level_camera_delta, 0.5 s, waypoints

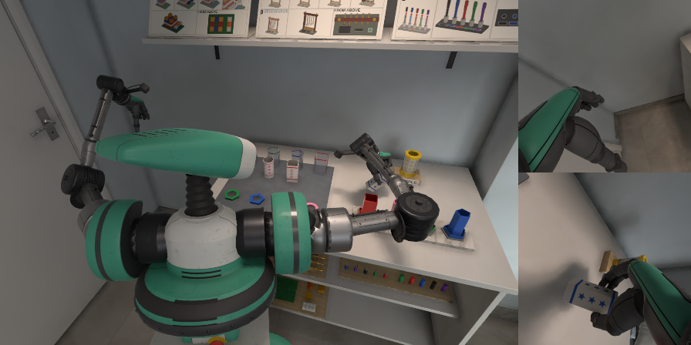R 435 699 890, 38 89 -25, 50 3 86, 39, tips 15 19 124, 23 74 125, 6 72 125, -10 42 56, -22 42 51. L -491 497 1043, 0 100 0, 1 0 -100, 96, tips 15 12 123, 21 -106 124, 4 -106 125, -13 -107 122, -28 -104 102. Base. Camera 784, -3 59 81, 100 5 0

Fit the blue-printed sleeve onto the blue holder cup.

R500493508479502464485t501514497i499492498m499494498r499500501l500500500 L500500500 B500500500
